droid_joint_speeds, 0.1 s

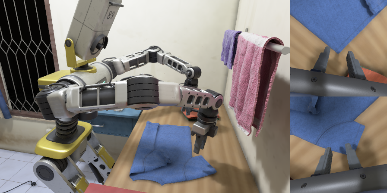R joints 104 8 -120 63 -58 76 -105, 524 -54 101, -10 2 -99, 50 87 -3, 30. L joints 109 45 -116 91 -71 81 -108, 470 240 120, -10 -3 -99, -52 86 3, 37. Torso joints 327. Base. Camera 441 -735 563, -18 92 -36, 98 19 1

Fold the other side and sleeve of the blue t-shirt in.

[-0.03, -0.07, -0.09, -0.13, 0.04, -0.09, 0.58, 0.72, 0.09, 0.03, -0.23, 0.09, -0.01, -0.26, 0.65, 0.66, -0.006, 0.000, 0.000, 0.00]
